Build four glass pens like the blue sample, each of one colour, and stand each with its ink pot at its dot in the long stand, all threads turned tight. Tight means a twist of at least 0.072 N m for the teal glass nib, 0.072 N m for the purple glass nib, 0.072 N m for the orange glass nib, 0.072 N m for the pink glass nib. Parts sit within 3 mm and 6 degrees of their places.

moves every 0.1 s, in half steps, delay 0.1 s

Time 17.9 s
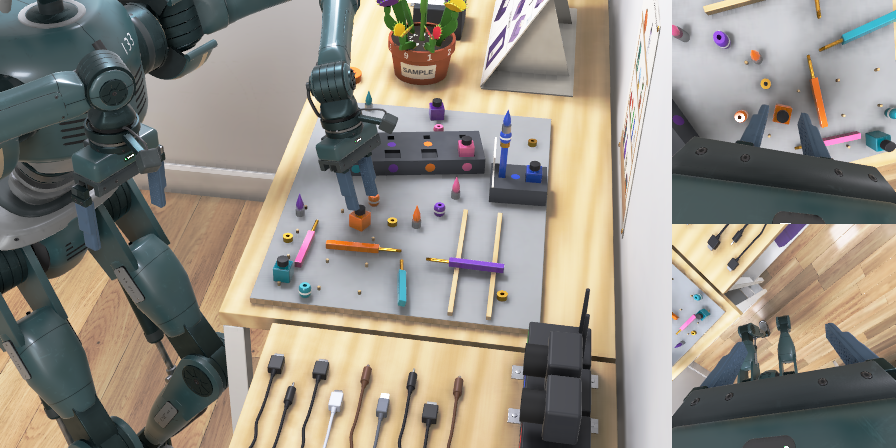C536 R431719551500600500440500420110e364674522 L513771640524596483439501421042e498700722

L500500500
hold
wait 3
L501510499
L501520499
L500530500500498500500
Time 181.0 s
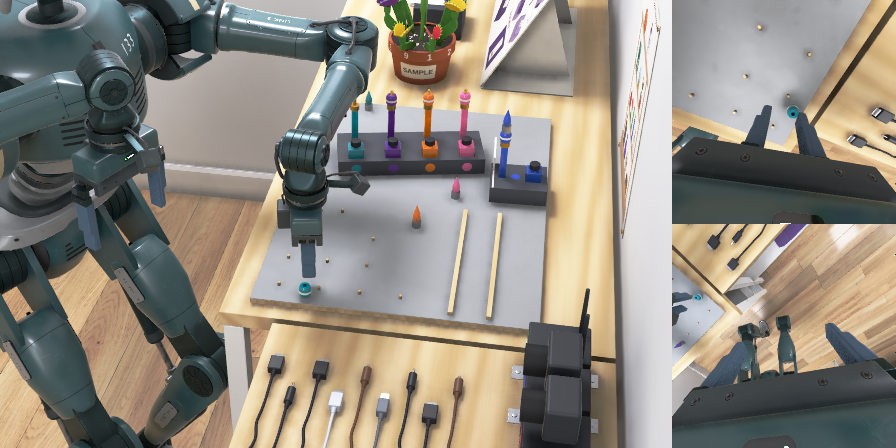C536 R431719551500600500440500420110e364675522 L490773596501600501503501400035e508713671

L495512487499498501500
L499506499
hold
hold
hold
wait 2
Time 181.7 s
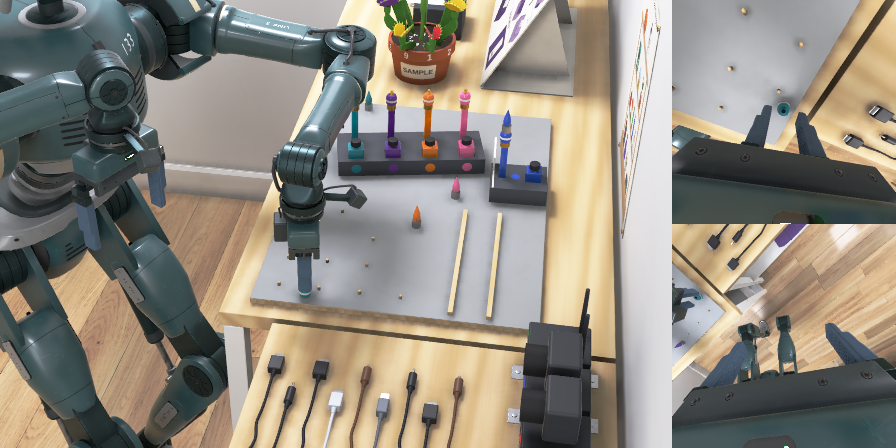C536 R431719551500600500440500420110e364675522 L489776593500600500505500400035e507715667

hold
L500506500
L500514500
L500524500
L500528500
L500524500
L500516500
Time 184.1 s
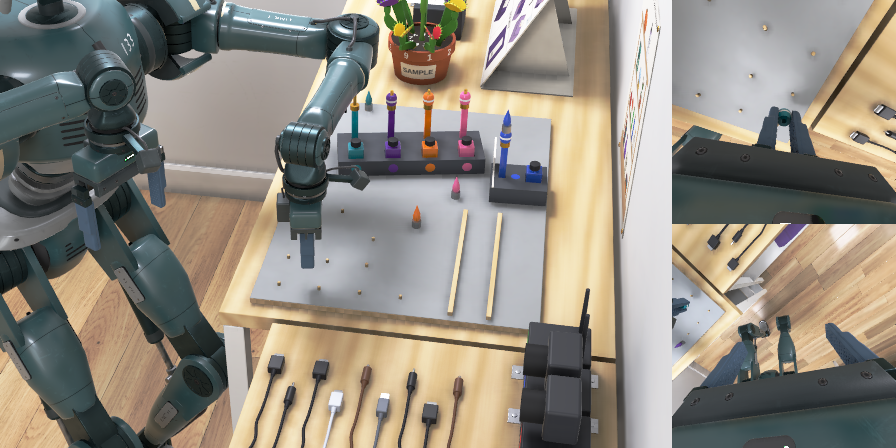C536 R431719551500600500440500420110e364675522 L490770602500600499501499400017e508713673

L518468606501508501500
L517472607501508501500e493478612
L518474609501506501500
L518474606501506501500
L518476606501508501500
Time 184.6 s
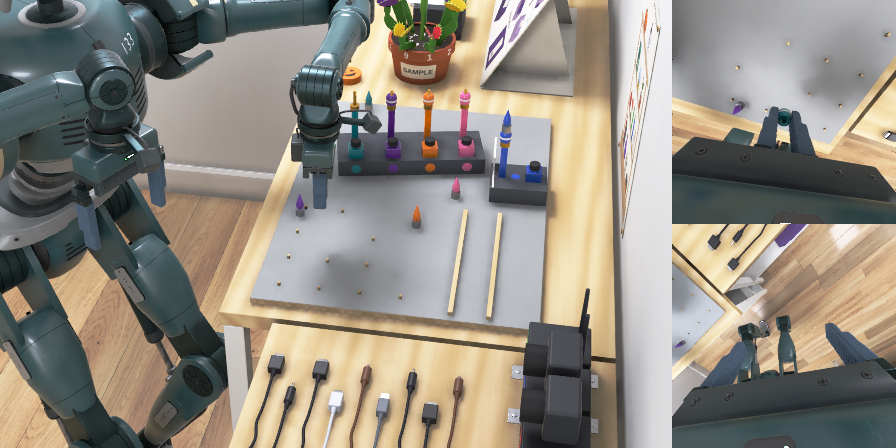C536 R431719552500600500440500420110e364675522 L495762630500600500495500400017e507708702

L519474607500508500500
L519474607500508500500
L518474603501508501500
L518474606503506500500
L518474606501506499500
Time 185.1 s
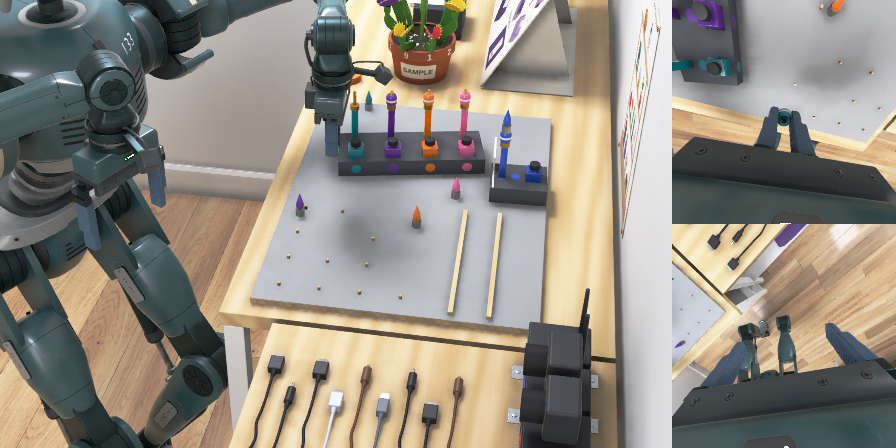C536 R431719551500600500440500420110e364675522 L500754659499600500487500401017e493706731

L518474606500508500500
L518474606501508501500
L519476604501506501500
L519478601500506500500e427510544
Re503504500 L516484585500506500500e441514530
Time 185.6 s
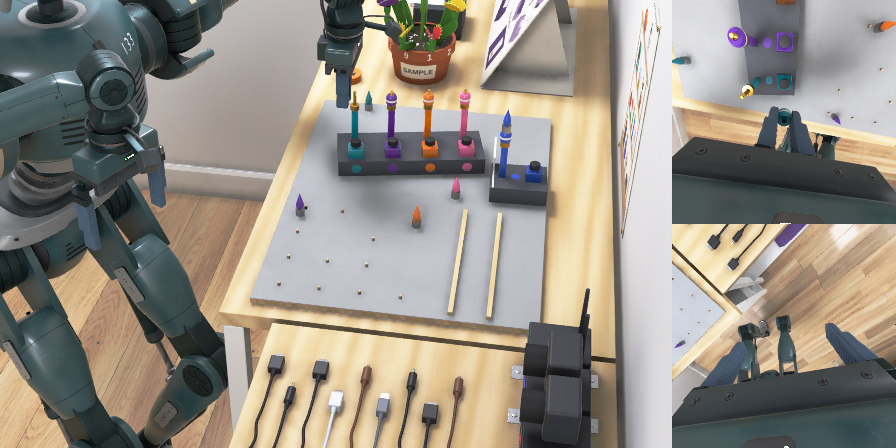C536 R431719551500600500440500420110e364675522 L505748688499600500481499402017e471707751

L511492563
L506500534503504500500
L503506514
hold
hold
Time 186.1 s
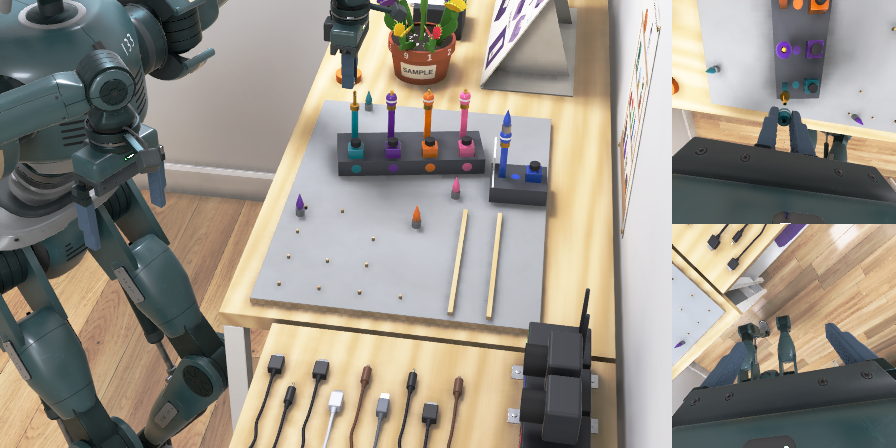C536 R431719551500600500440500420110e364675522 L507747700499600500478500402017e461709756

hold
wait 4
L504500498
L510500498
L511502497
L510504498
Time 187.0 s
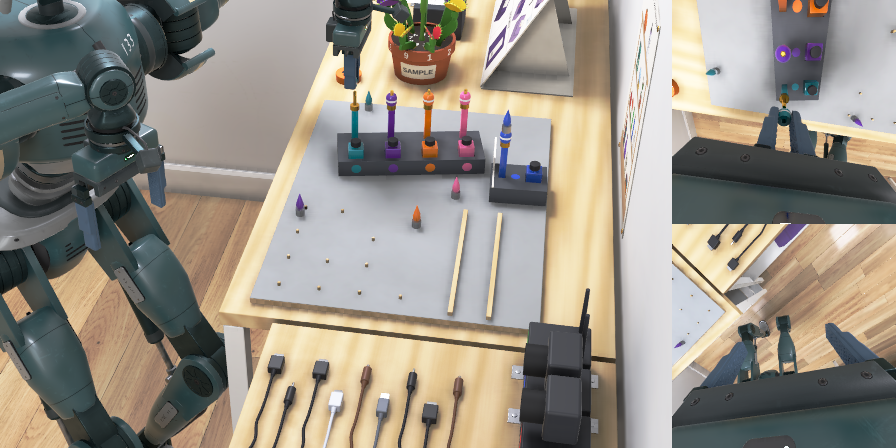C536 R431719551500600500440500420110e364675522 L508747699499600500478500402017e462709756

L506506500
L503508500
L500520500
L499530501
L499522501
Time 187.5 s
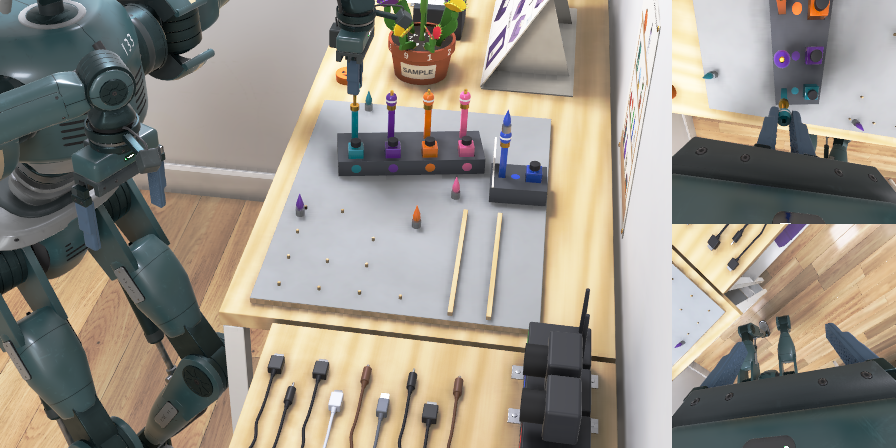C536 R431719551500600500440500420110e364675522 L509750699499600501478500402017e462708755

L500510500
L500510500
hold
hold
L500510500502500510500
L500510500502500516500
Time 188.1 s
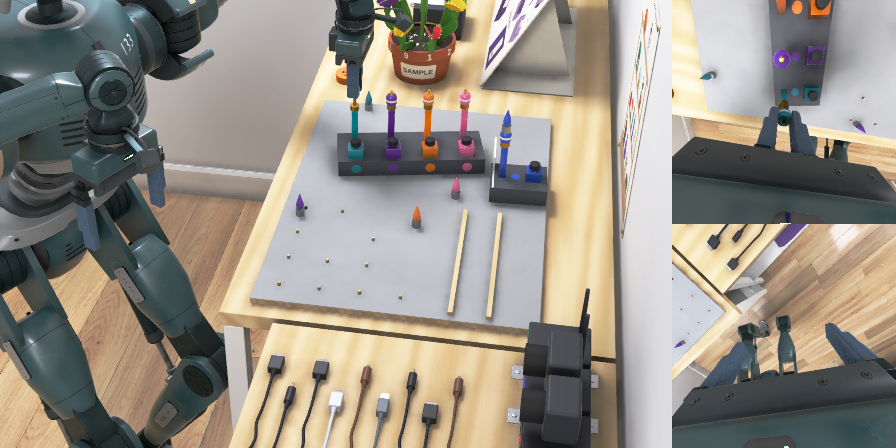C536 R431719551500600500440500420110e364675522 L509751699499600501478500402017e462708756

L500510500492500506500
L499510501484498493500
L497510503491500483500
L499510501507500481500
L500510500518500493500
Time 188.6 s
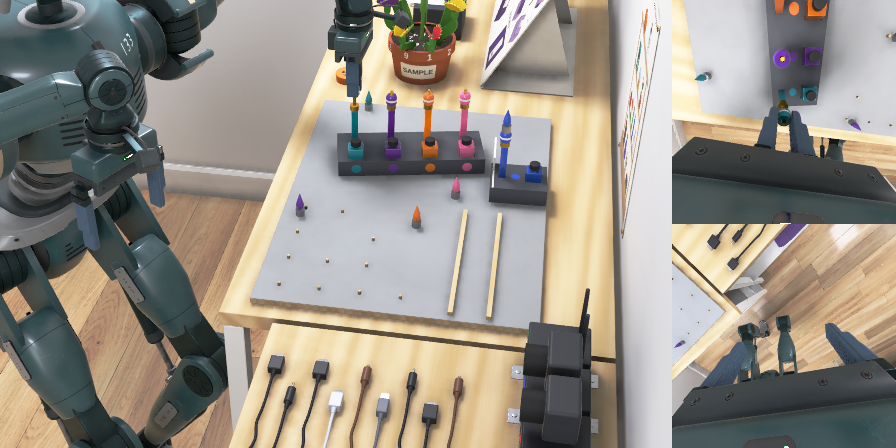C536 R431719551500600500440500420110e364675522 L509751699505600497478498402017e458708757

L501510499520500508500
L501502499507500510500
L500498500492500506500
L499498501489500503500
hold
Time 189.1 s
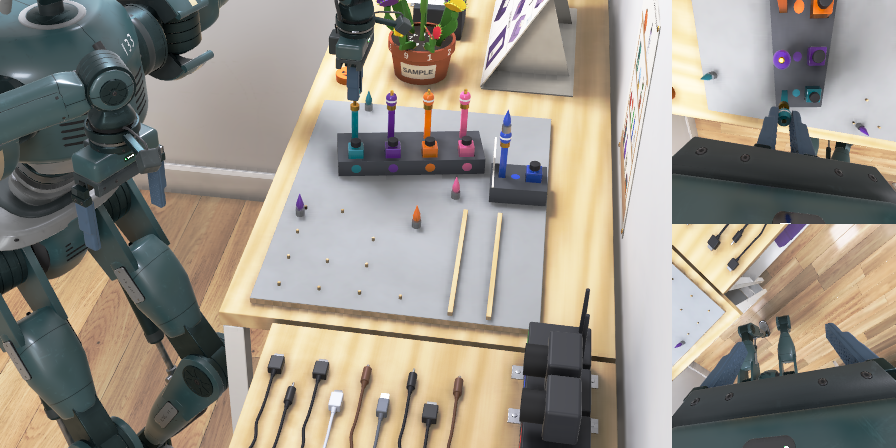C536 R431719551500600500440500420110e364675522 L509752699500600501478501402017e462708756

hold
L500504500
L500510500
L500516500
Re501500499 L500516500e497506500
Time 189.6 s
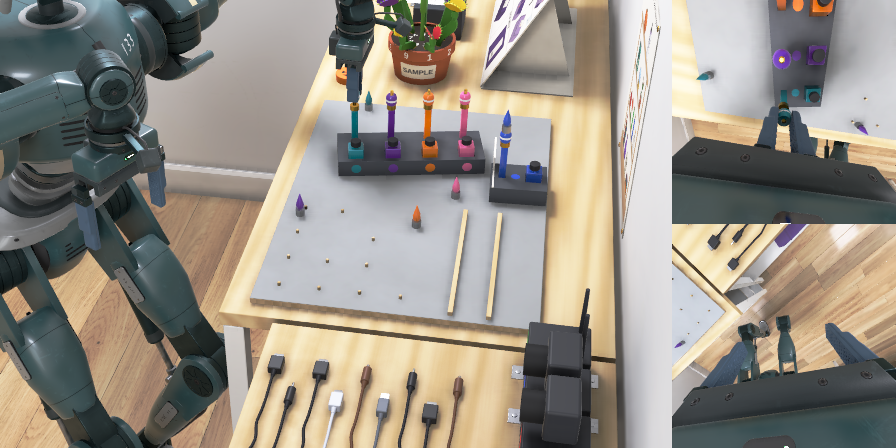C536 R431719552500600500440500420110e364675522 L509754699499600500478500402017e461708756

L500514500
L500510500
hold
hold
L500502500500500500515
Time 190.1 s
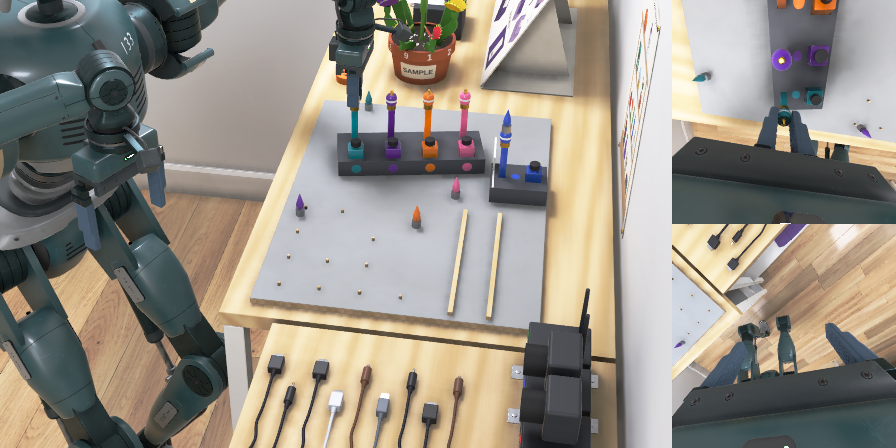C536 R431719551500600500440500420110e364675522 L509756699500600500478500402017e461708756

hold
hold
hold
hold
hold
L500482500
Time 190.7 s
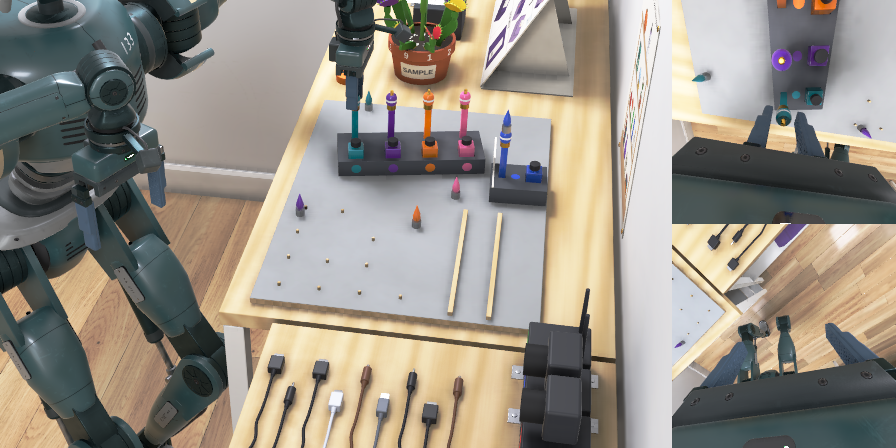C536 R431719551500600500440500420110e364675522 L509756699500600500478500402032e461708756

L501462499500498500500
L511444491500490500500
L522438483500480500500
L542460465500474500500
L558490451500472500500
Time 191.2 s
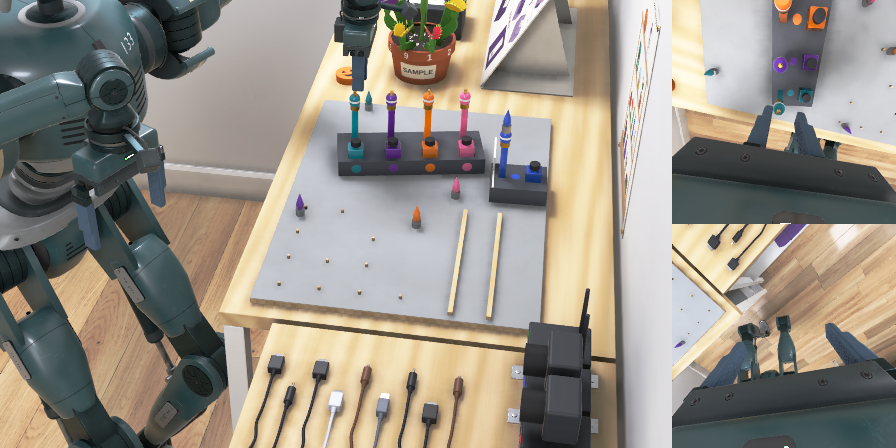C536 R431719551500600500440500420110e364675522 L513744696500600500488500401032e465708754

L569518442500468500500
L574536440501466499500
L572548439501468499500
L571552440501468499500
L569554442500466500500
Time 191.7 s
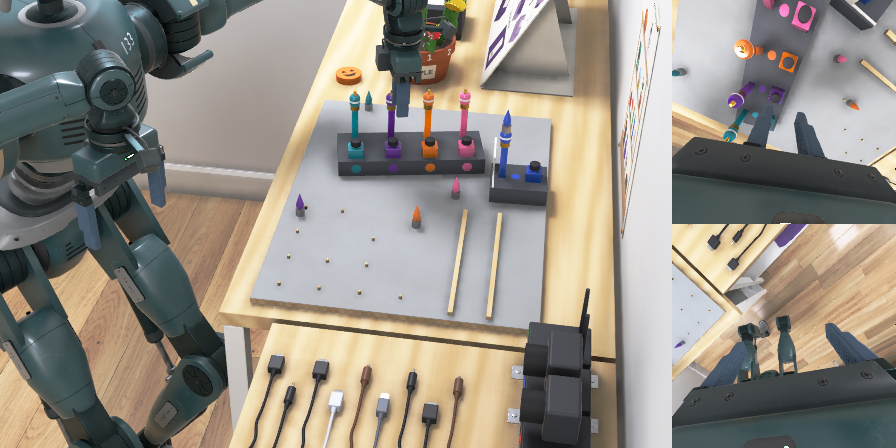C536 R431719551500600500440500420110e364675522 L531752681499600500517500402032e484706741

Re500500500 L571554440499466499500e552504437
L571552443500468497500e549504431
L568548446500470497500e544510431
L556548453500472497500e535510440
Re497494503 L543540466500478497500e524510451
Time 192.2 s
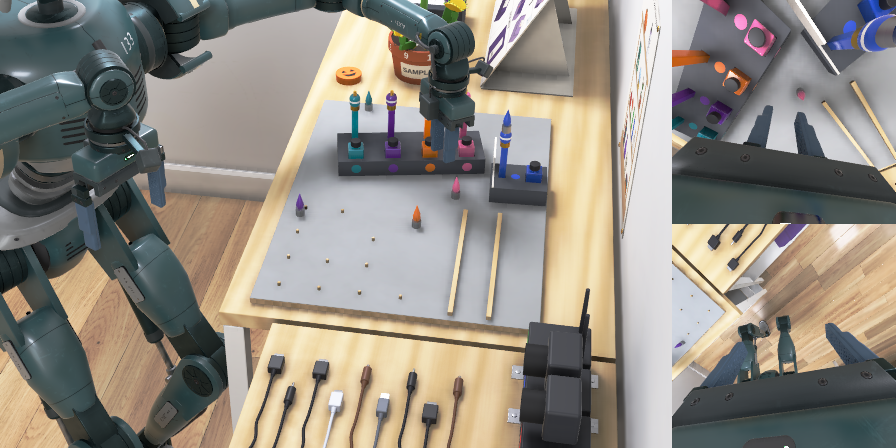C536 R431719551500600500440500420110e364675522 L550765665499600500546500411032e499709723

L525526482501488499500
L508516494500494500500
hold
hold
hold
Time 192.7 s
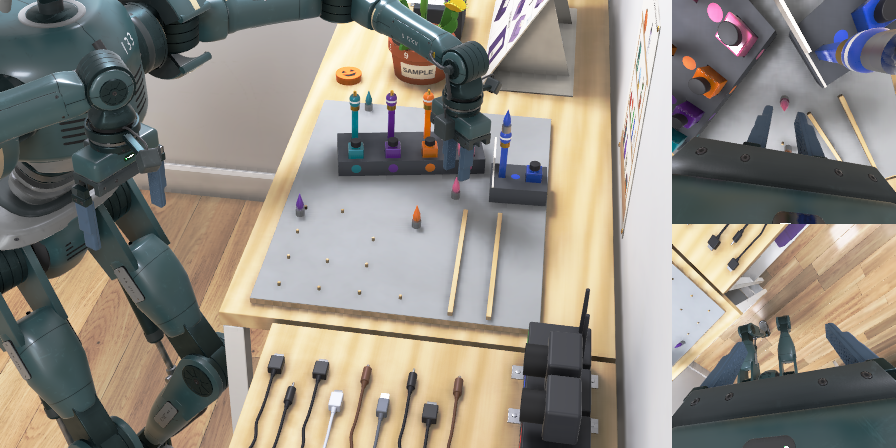C536 R431719552500600500440500420110e364675522 L554770662499600500554500416032e502710716

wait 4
L503508500
L503518500
L503532500501500499500
L503540500500500497500
L501540501
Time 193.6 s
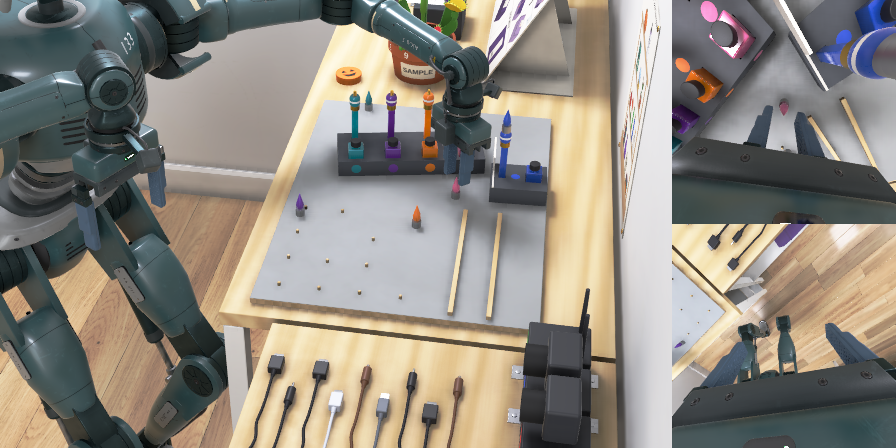C536 R431719552500600500440500420110e364675522 L555774662500600500554500416032e502711715

L500536500
L500528500
L500518500
hold
hold
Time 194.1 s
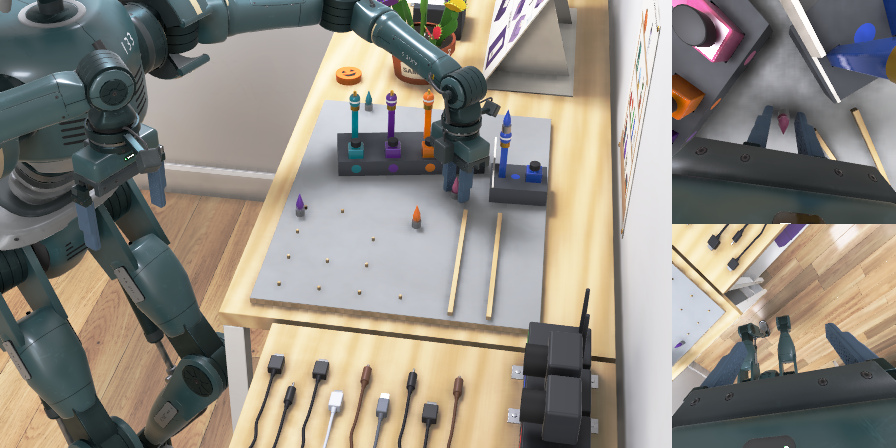C536 R431719552500600500440500420110e364675522 L555783662500600500554500416032e502714715

L500500500500500500480
hold
hold
hold
hold
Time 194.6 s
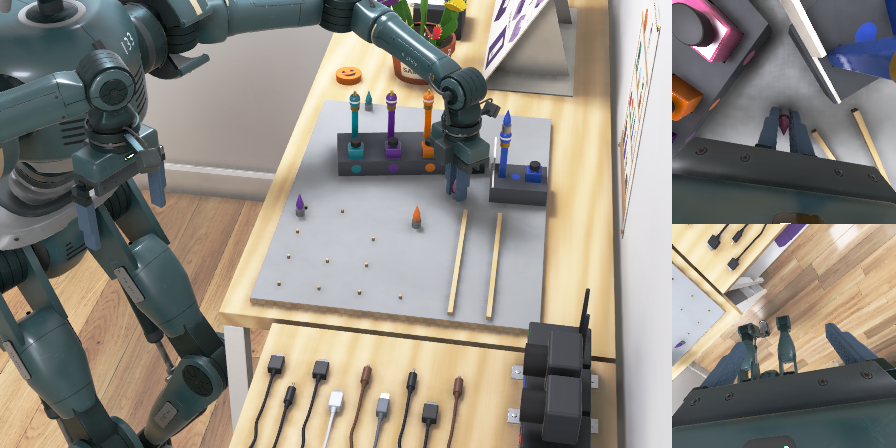C536 R431719552500600500440500420110e364675522 L555783662500600500554500416015e502714715

hold
L500484500500498500496
L500464506500496500500
L503440528500486500500
L507426554500476500500
L510420571500470500500
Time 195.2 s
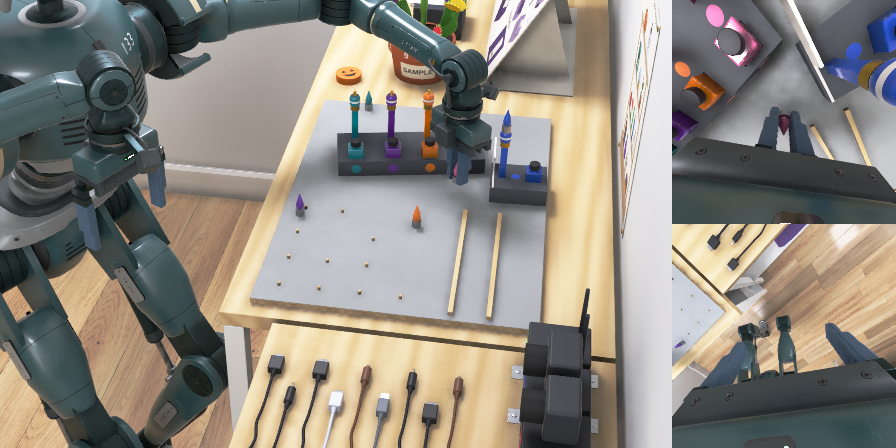C536 R431719551500600500440500420110e364675522 L556771668501600500562500421015e500711719

L510422576501468501500
L510422576501468501500
L510422576500470500500
L512426580500470500500
L510436579501470501500
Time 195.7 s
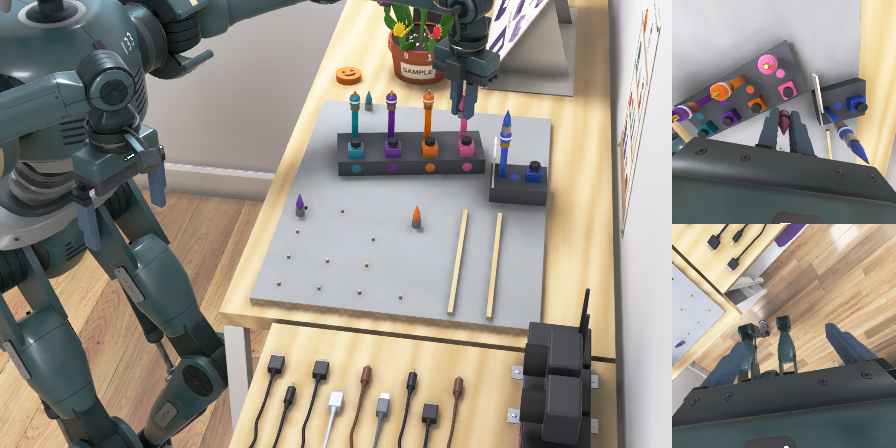C536 R431719551500600500440500420110e364675522 L558752687501600500580500440015e496707727

L508464558501478501500
L505490535500486500500
L503508517
L502512507501496499500
hold
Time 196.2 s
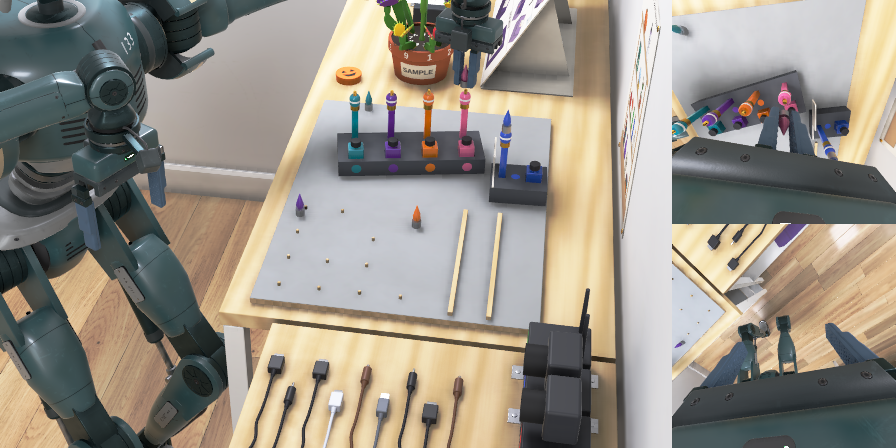C536 R431719552500600500440500420110e364675522 L559746698500600500588500453015e493705731

L500502500
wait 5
L502500504
L504500510
L506502511
L504504510
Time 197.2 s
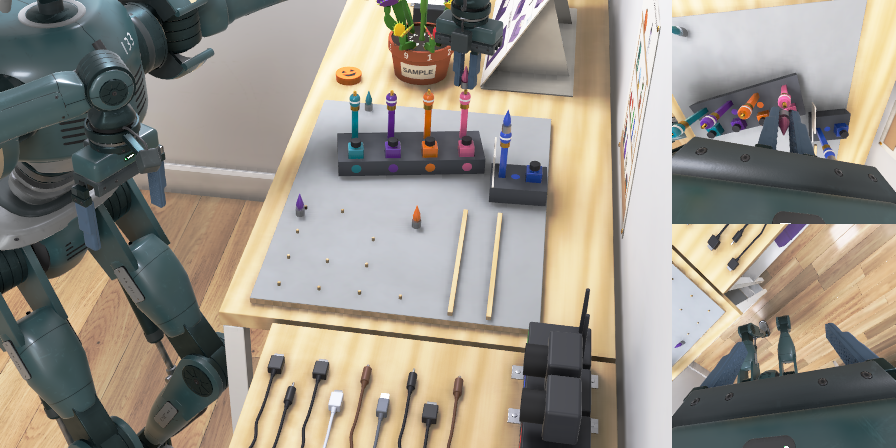C536 R431719551500600500440500420110e364675522 L560747699500600501589500454015e493705731

L503506506
L500506503
L500508500
L500512500
L500514500
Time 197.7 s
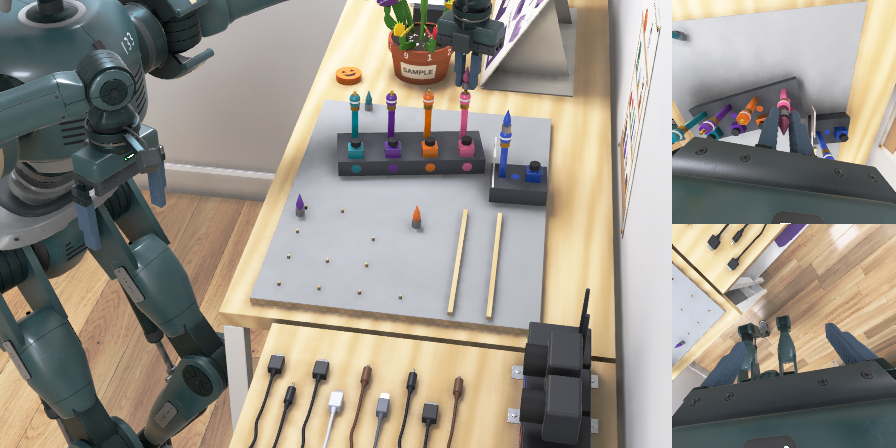C536 R431719552500600500440500420110e364675522 L561749701500600501589500454015e493706732

L500512500
L500508500
L500504500
hold
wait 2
L500504500499544501500
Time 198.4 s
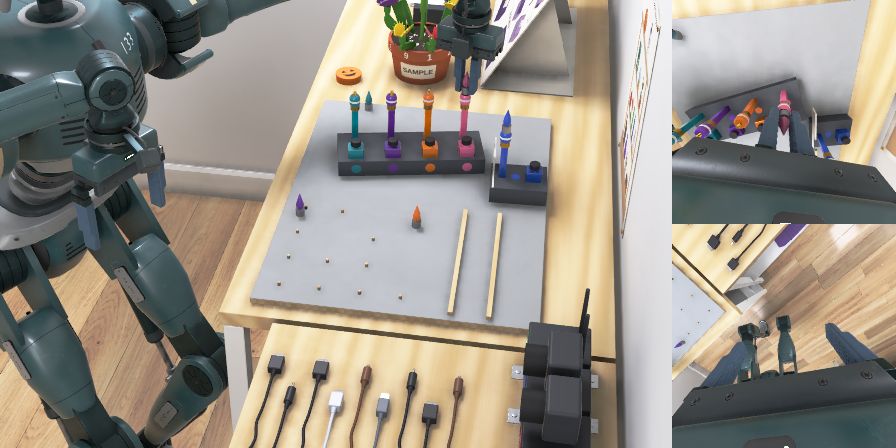C536 R431719551500600500440500420110e364675522 L561751700500600501589500454015e493706732

L500504500499590501500
L500504500501608501500
L500504500501612501500e499496499
L500504500499612501500
L501504501499612501500
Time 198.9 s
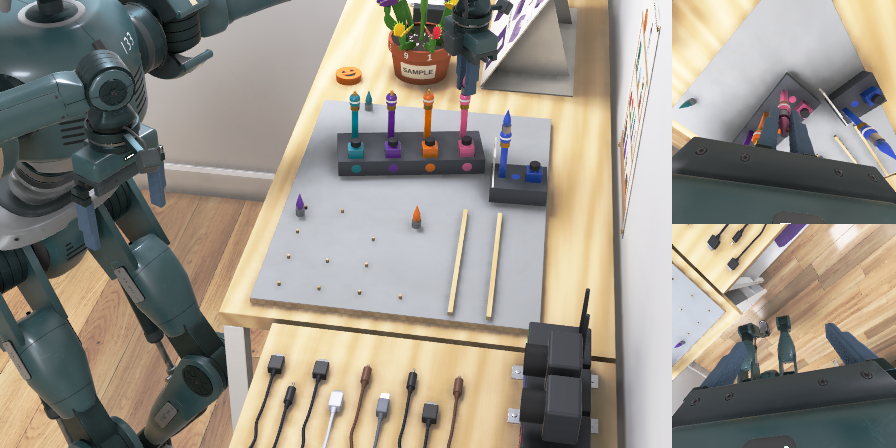C536 R431719551500600500440500420110e364674522 L561751700500600501536501407015e493706732

L500504503499608501500
L500504500500610500500
L500504500500610500500
L500504500500612503500
L500504500500610503500
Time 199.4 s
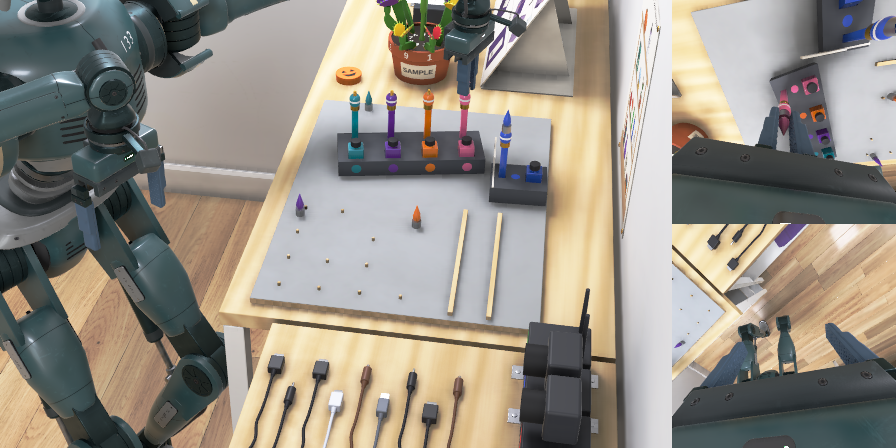C536 R431719551500600500440500420110e364674522 L561751700501600500439501420015e493706732

L500504500499610501500
Re499500501 L499504501499610501500e499494501
L500504500499610501500
L501504501500610500500
L501504501500610500500
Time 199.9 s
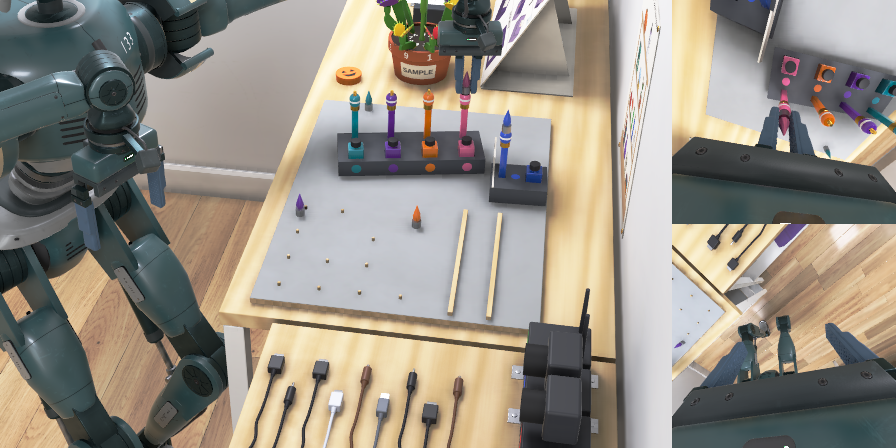C536 R431719551500600500440500420110e364674522 L560751700500600500400500509015e493706732

L501504501499610501500
L500504500500610503500
L500504500501610501500
L500504500500610500500
L500504503499610501500
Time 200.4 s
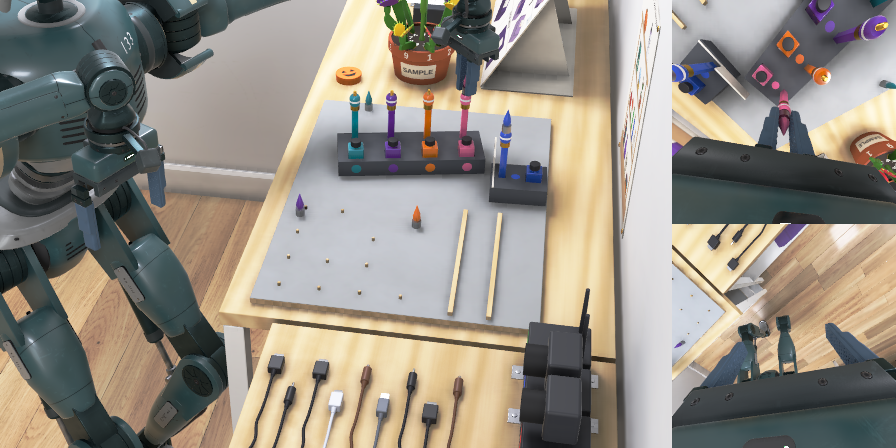C536 R431719551500600500440500420110e364674522 L561751700500600501456500590015e493706732

L501504501499604501510
L500504500501564501508
hold
L500498500500504500500
L500498500500494500500
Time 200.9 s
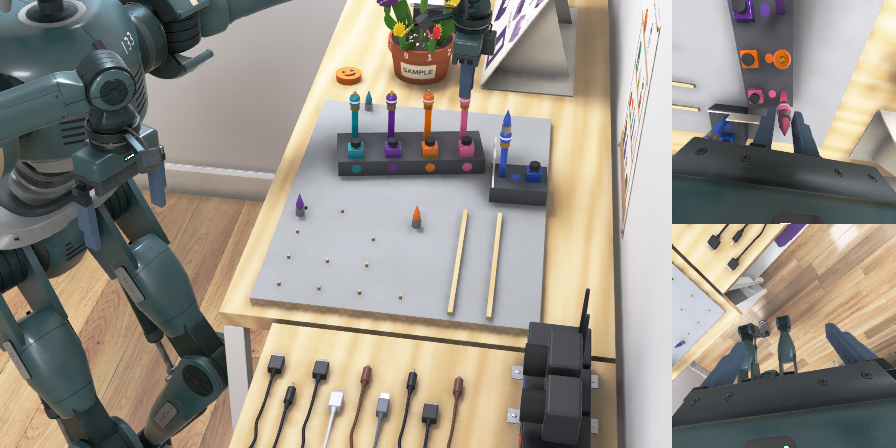C536 R431719551500600500440500420110e364674522 L560752701500600501524499597023e493706732

Re501500501 L500500500500454500500e499492501
L500500500501412499500
L500498500500392497500
L500500500500388500500
L500500500500390500500
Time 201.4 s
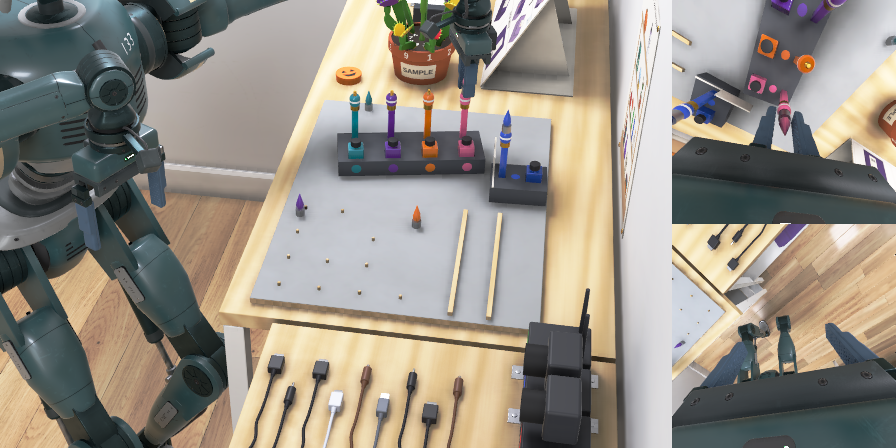C536 R431719551500600500440500420110e364674522 L561751700500600501471499596023e493706732

L500502500501388499500
L500500500501388499500
L500500500501390499500
L500500500501390499500
L500500500501390499500
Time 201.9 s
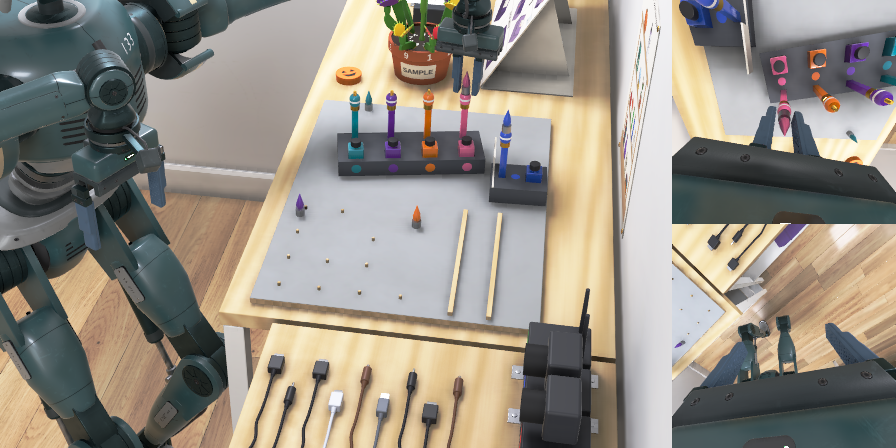C536 R431719552500600500440500420110e364674522 L561751700500600501403500524023e493706732

L500500500500388497500
L500500500500388497500e499496501
L500500500500390500500
L500500500500388500500
L500502500501390499500
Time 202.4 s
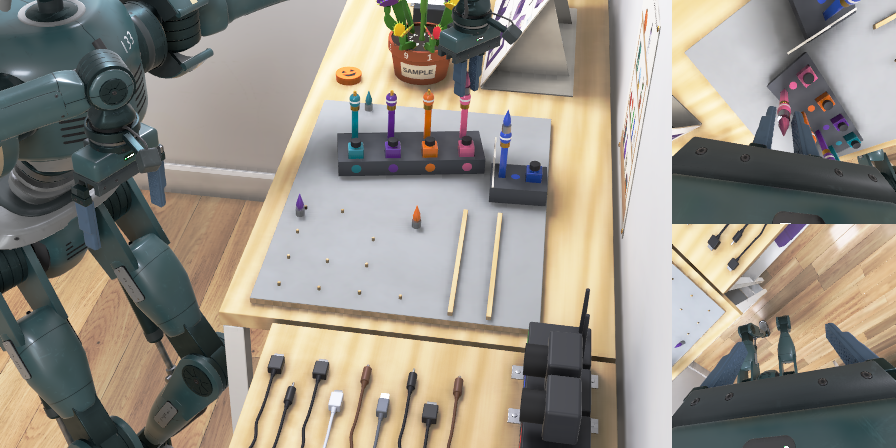C536 R431719552500600500440500420110e364674522 L561751700500600500429500430023e493706732

L500500500501390499500
L500500500501390499500
L500500500501390499500
L500500500500388500500
Re499500501 L500500500499390499500e499494501
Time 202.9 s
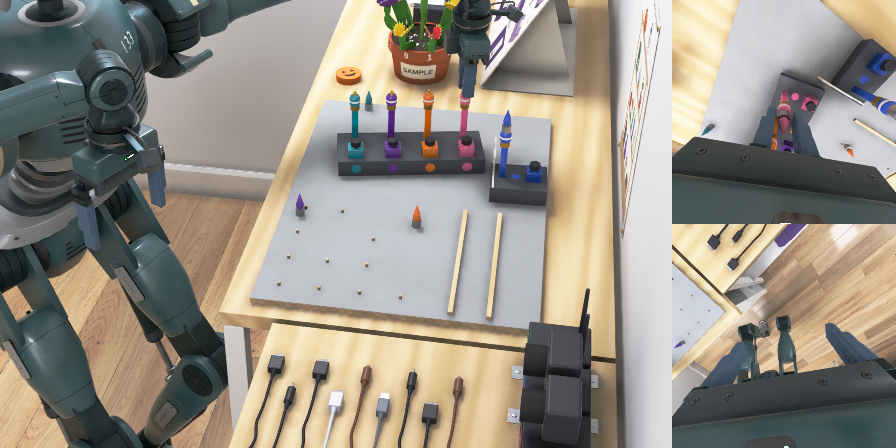C536 R431719552500600500440500420110e364674522 L561752701500600501524501403023e493706732

L500500500501390499500
L500498500501390499500
L500500500501388499500
L500500500501388499500
L500500500500390500500
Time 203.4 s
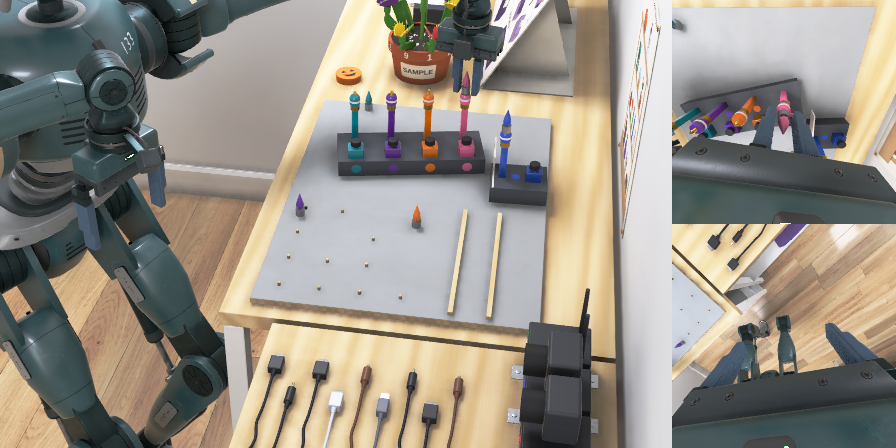C536 R431719551500600500440500420110e364674522 L561751700500600501596500470023e493706732

L500500500500390500500
L500500500501390499500
L500500500501396499500
L500500500500436500500
L500500500500476500500
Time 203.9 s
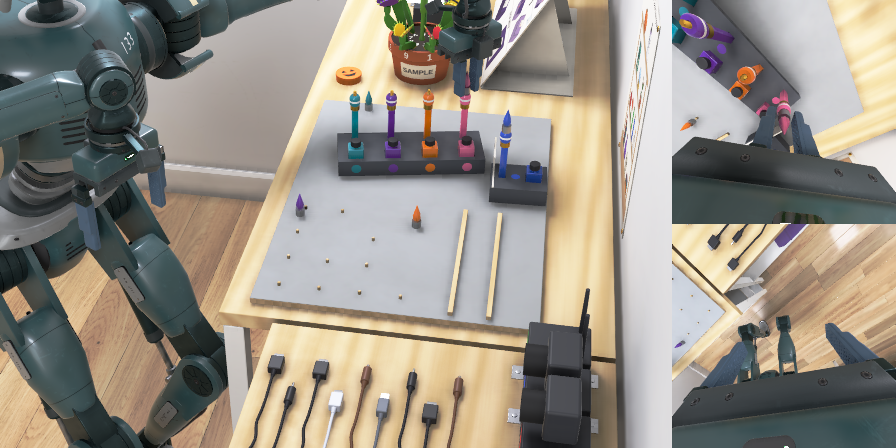C536 R431719552500600500440500420110e364674522 L561751700500600501576499565023e493707732

hold
hold
L500500500500500500489
hold
hold
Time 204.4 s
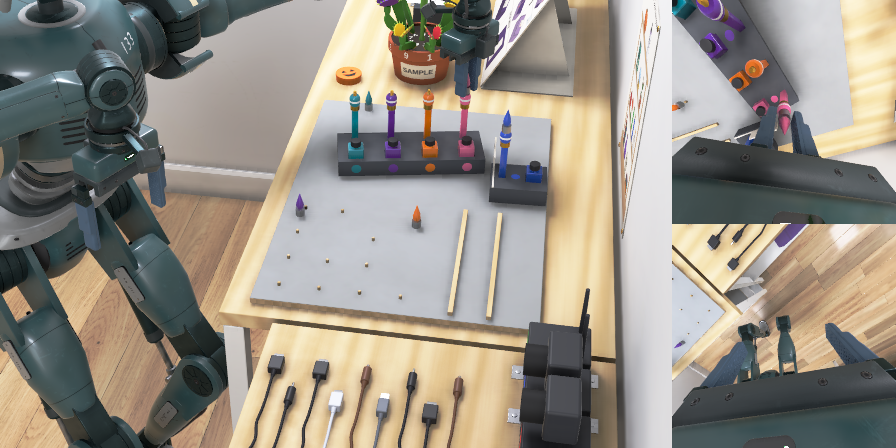C536 R431719552500600500440500420110e364674522 L561751700500600501569499572017e493707732

hold
L500500500500508500500
Re501500501 L500500500499546501496e499492501
L500500500499586501500
L500500500499606501500
